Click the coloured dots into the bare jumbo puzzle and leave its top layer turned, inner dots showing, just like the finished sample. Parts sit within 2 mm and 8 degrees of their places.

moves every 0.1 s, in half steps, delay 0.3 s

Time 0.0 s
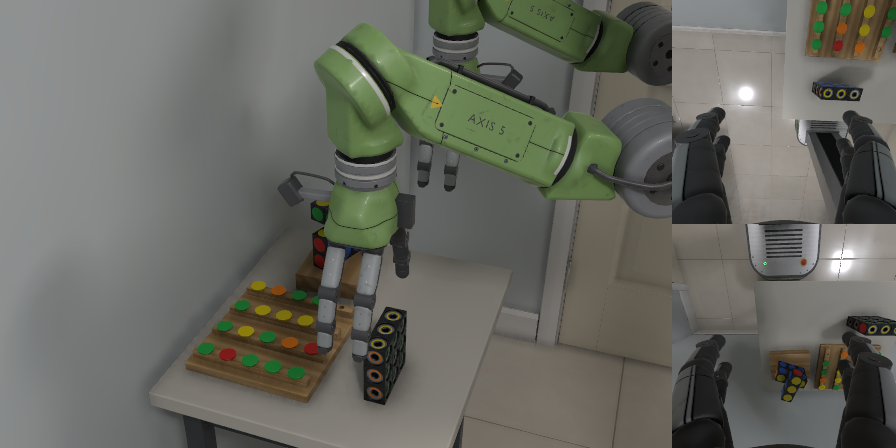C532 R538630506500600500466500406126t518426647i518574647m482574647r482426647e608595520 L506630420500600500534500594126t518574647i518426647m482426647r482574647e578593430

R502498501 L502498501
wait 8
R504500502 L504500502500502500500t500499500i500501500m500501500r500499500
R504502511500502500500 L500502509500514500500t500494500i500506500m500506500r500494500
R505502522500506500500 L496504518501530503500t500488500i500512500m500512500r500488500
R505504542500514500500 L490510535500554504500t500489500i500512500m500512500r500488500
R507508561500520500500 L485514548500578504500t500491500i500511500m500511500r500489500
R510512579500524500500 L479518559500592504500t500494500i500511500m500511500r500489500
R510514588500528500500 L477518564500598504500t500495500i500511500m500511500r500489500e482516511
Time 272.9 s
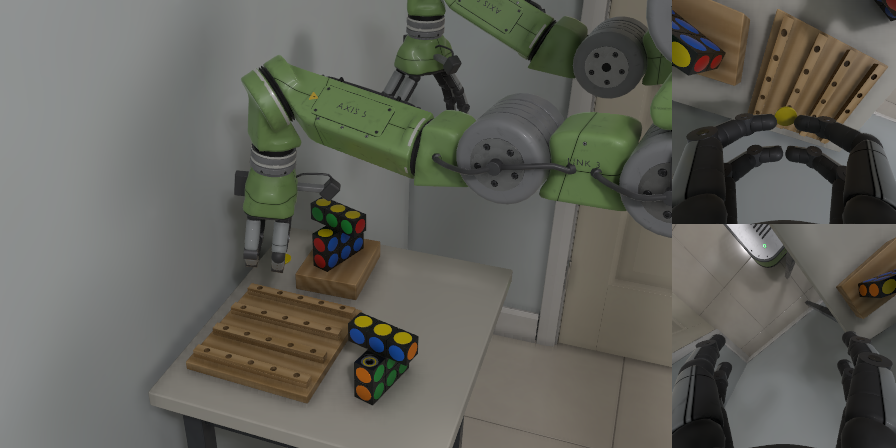C532 R533640559500600500413500451126t518426647i518574647m482574647r482426647e597601523 L474658481489599502502502400016t518517631i518485630m482492628r482510628e548596440

L570500407498436495500
L570504407497438497500
L565518411496442498500
L558530423496450498500
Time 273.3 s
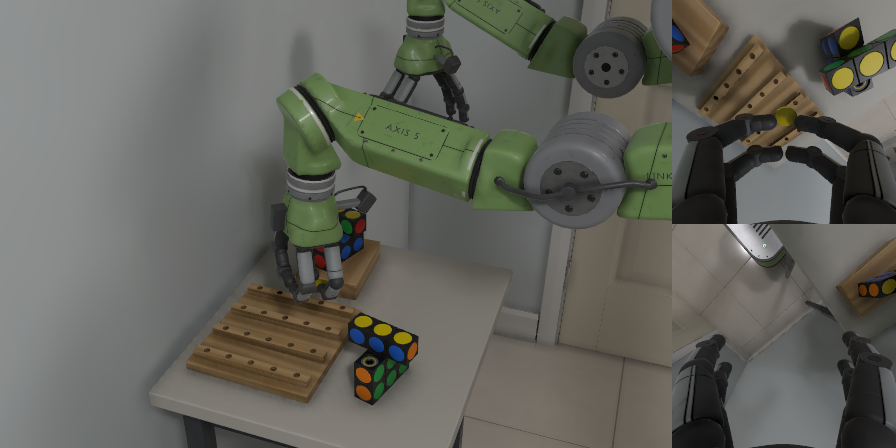C532 R533640559500600500413500451126t518426647i518574647m482574647r482426647e597601523 L488657462491600498546502411016t518517631i518485630m482492628r482510628e563596429

L541538449498464499500
L522536471498480499500
L509528489
L503518497
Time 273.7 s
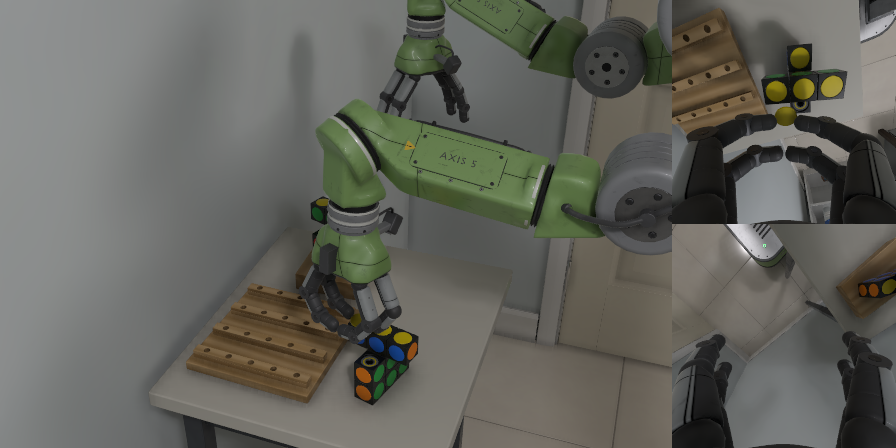C532 R533640559500600500413500451126t518426647i518574647m482574647r482426647e597601524 L502661444494600494577500436016t518517631i518485630m482492628r482510628e578599422

hold
Le503554499
Lt501496497e503556499
hold
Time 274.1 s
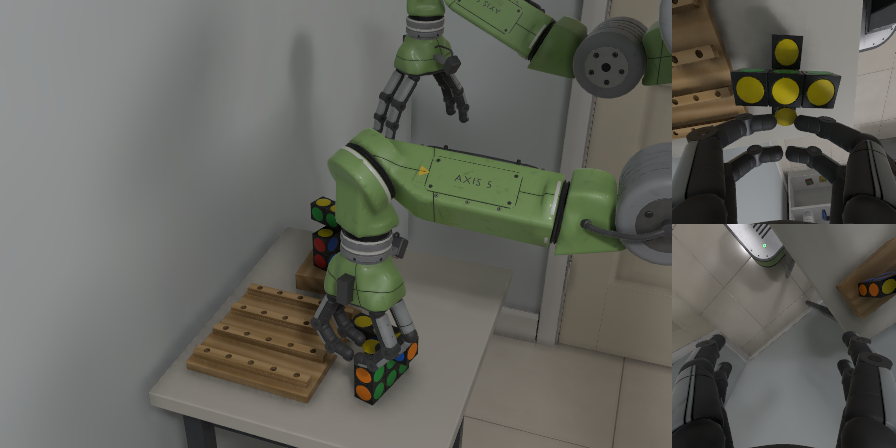C532 R532640559500600500413500451126t518426647i518574647m482574647r482426647e597601524 L504667441495600493583500444016t518517631i518485630m482492628r482510628e580601420

L501500498
L500504500496500500500i500505498
L498506499492498498500t500498498i500503499m500498501r500502501
L500512500494500499500m500497501r500503501
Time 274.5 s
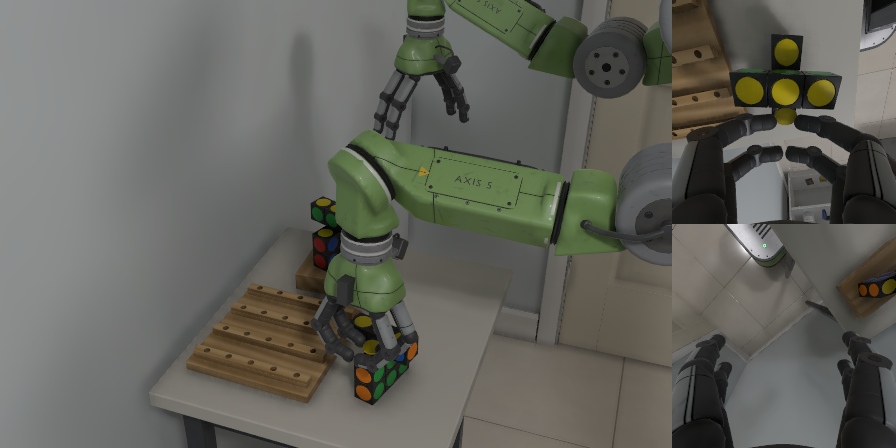C532 R533640559500600500413500451126t518426647i518574647m482574647r482426647e597601523 L505667441495600493583500443017t519517631i518485630m482492628r482510628e580601420

L501516498496500500500
L503516499
L500510500
hold
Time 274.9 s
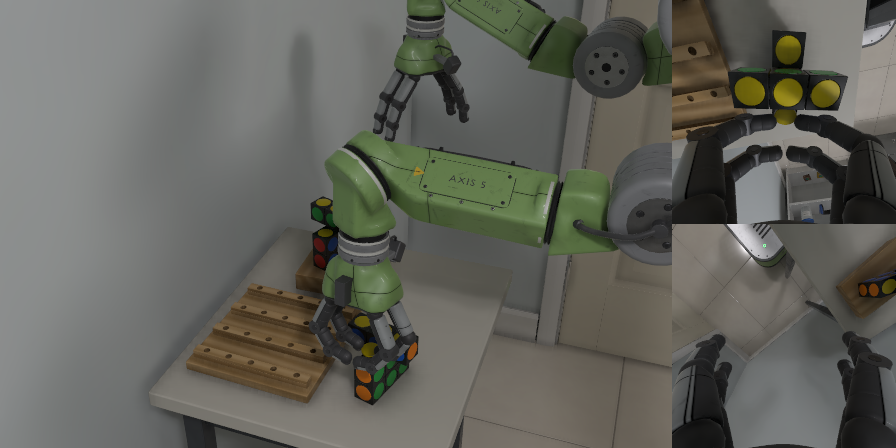C532 R533640559500600500413500451126t518426647i518574647m482574647r482426647e597601524 L504668441496599489583497444017t519517630i518485631m482491629r482511629e579602421

L503502499
hold
hold
Le497522501
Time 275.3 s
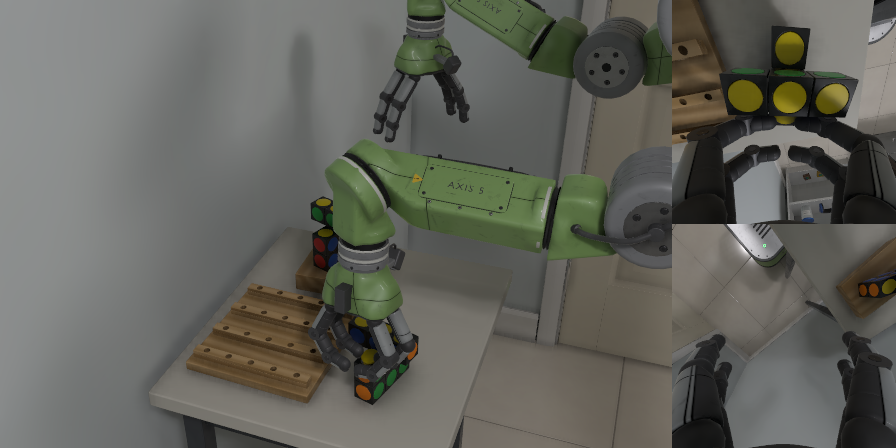C532 R533640559500600500413500451126t518426647i518574647m482574647r482426647e597601523 L504671441496599488583496444017t519517629i518485631m482489629r482512629e579603421

Le497522501
hold
hold
Lt500499500i500502499
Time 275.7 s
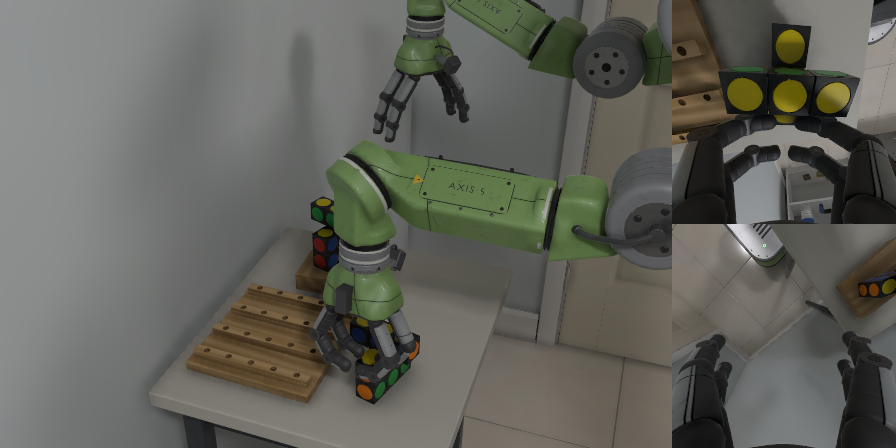C532 R533640559500600500413500451126t518426647i518574647m482574647r482426647e597601523 L504671441496599488583496444017t519517629i518485631m482489629r482512629e579603421

L501500498t500499500i500501500
Lt500501500i500499500m500499500r500501500
Lt500502500i500498500m500498500r500502500
L502500501t500503500i500497500m500497500r500503500
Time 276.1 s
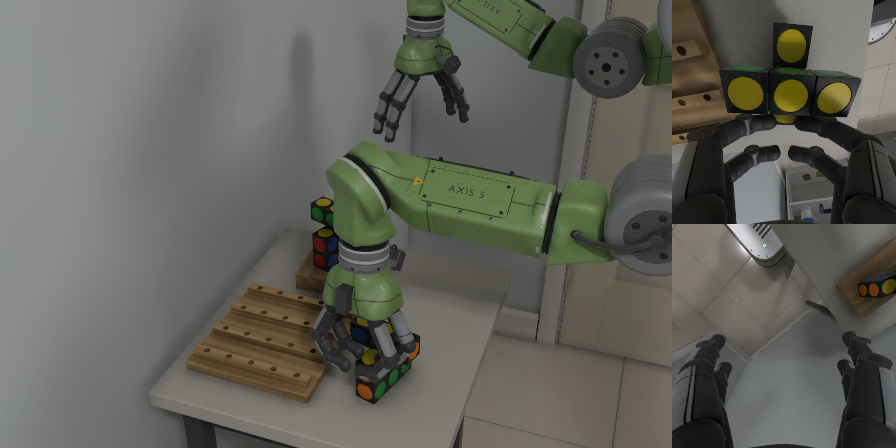C532 R533640559500600500413500451126t518426647i518574647m482574647r482426647e597601523 L504671441496599488583496444017t519517629i518485631m482489629r482512629e579605421

Lt500505500i500494500m500492501r500507501
L500498500i500493500m500490501r500508501
L501496498t500503501i500493500r500507501
L507492494501500498500i500496500m500495501
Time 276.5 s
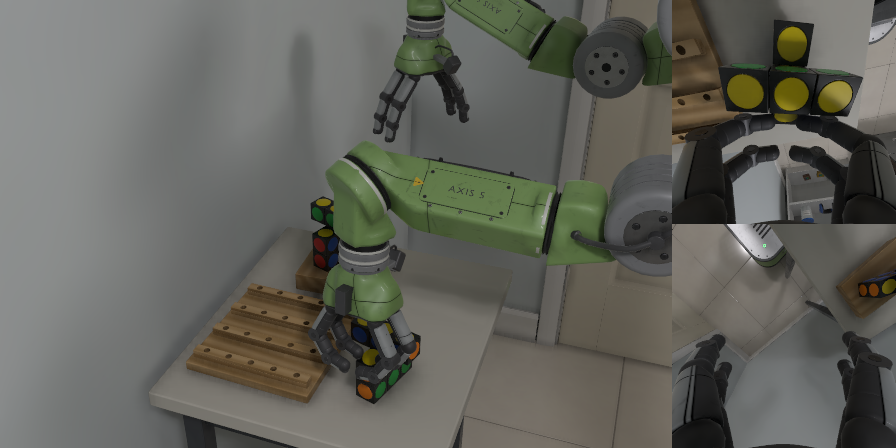C532 R533640559500600500413500451126t518426647i518574647m482574647r482426647e597601523 L504671441496599488583496444020t519519630i518483631m482488629r482514629e579605421

L514492489502500496500i500499500
L518494484502500496500
L519500482503500495500i500501500
L514508489
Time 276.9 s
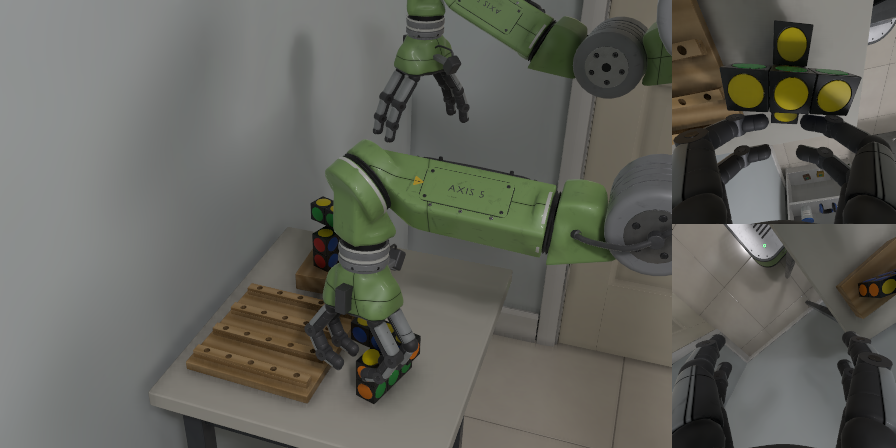C532 R533640559500600500413500451126t518426647i518574647m482574647r482426647e597601523 L505671440497599488583496444031t519523630i518476630m482478630r482522630e579604421

L507520494
L501522498
L501522498
L504520495i500498503
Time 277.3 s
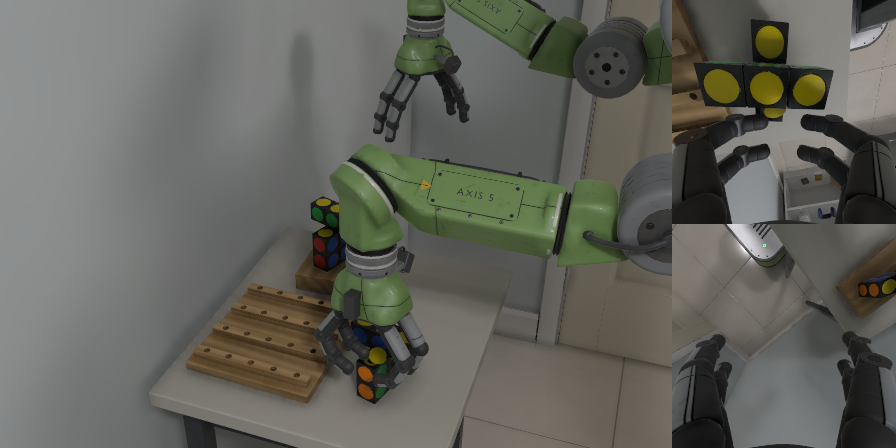C532 R533640559500600500413500451126t518426647i518574647m482574647r482426647e597601523 L508671438500599490583495444031t519524631i518477630m482477631r482522630e581604420

Li500496506
Li500495507
Li500494508
L507516494i500493509
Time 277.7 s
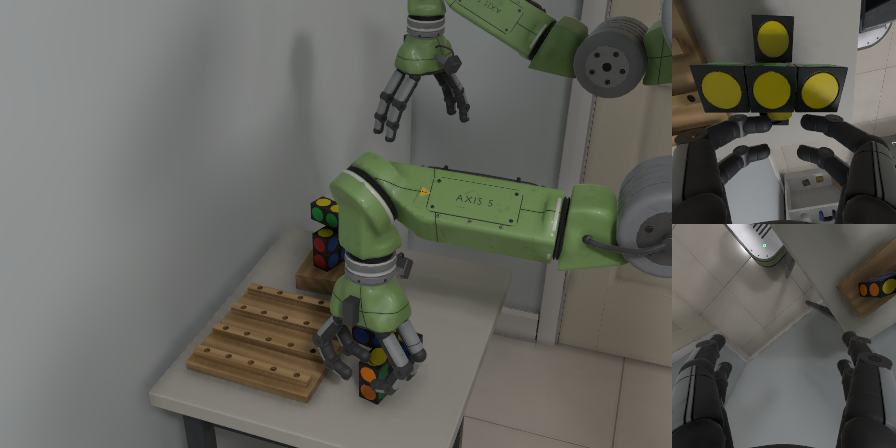C532 R533640559500600500413500451126t518426647i518574647m482574647r482426647e597601524 L507673438499600491583496444027t519524631i518481626m482477631r482522630e581605420

L507518494i500492509
L507522494i500491510
Li500490510
Li500489511
Li500487511
Li500486511
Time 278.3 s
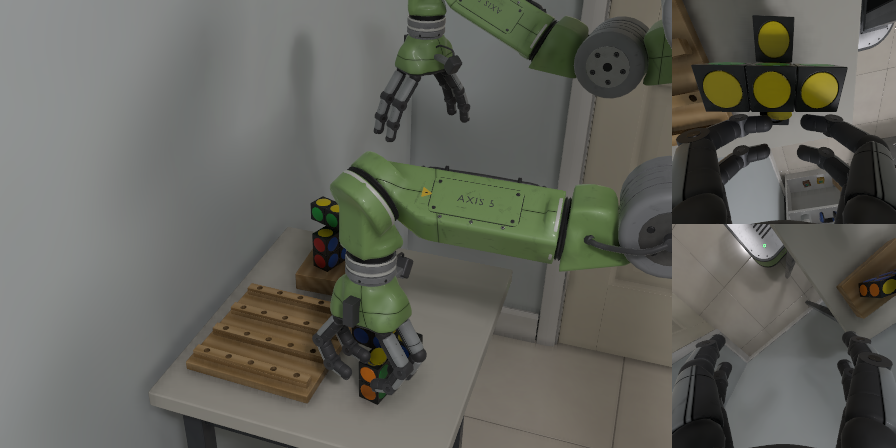C532 R533640559500600500413500451126t518426647i518574647m482574647r482426647e597601524 L507673438498600492583497444026t519523631i518481627m482477631r482522630e581605420

Li500485511
Li500484512e503522499
Le503528499
Li500483511e503524499
L507526494
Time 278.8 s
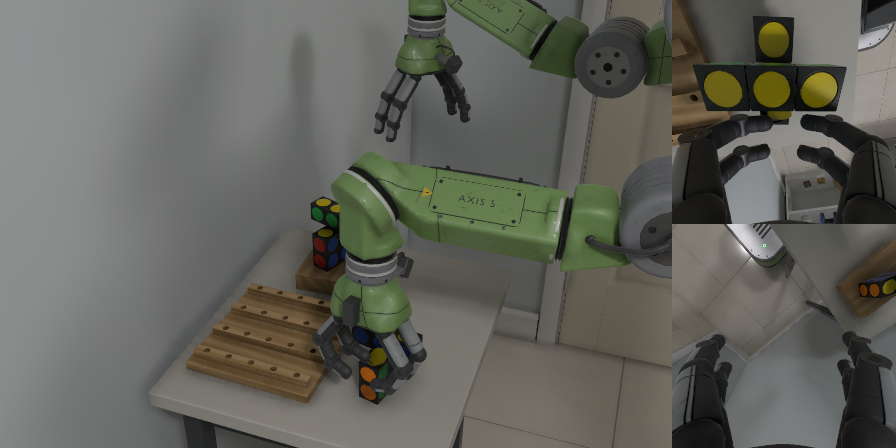C532 R533640559500600500413500451126t518426647i518574647m482574647r482426647e597601524 L507672438498600492583497444026t519523631i518481628m482477631r482522630e581605420

L507524494i500483511
L507516494i500482511
L507504494
L504496495i500482509
